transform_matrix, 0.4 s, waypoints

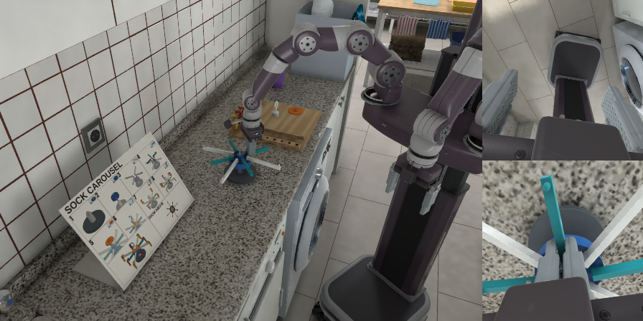R 426 -458 103, 0 0 -100, 27 96 0, 8. L 383 156 280, 0 0 -100, 0 -100 0, 94. Base. Camera 1200 506 971, -48 -64 -59, -80 60 0
right matrix: -0.962 0.273 -0.001 0.426 0.273 0.962 -0.001 -0.458 0.000 -0.001 -1.000 0.103; gripper: 0.008
left matrix: 1.000 0.000 -0.001 0.383 0.000 -1.000 0.001 0.156 -0.001 -0.001 -1.000 0.280; gripper: 0.094
base: 0.000 0.000 0.000

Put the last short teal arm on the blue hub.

right matrix: -0.964 0.264 0.005 0.425 0.264 0.964 0.004 -0.458 -0.004 0.005 -1.000 0.096; gripper: 0.000
left matrix: 1.000 0.000 0.000 0.383 0.000 -1.000 0.000 0.155 0.000 0.000 -1.000 0.280
